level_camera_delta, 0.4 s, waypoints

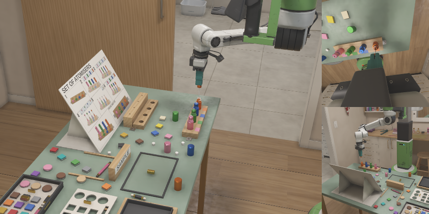R 184 842 1724, 0 100 0, 26 0 97, 2. Base. Camera 1804, 1 49 87, 100 -2 0

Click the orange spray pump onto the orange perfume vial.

R502511499500500500498 B500500500
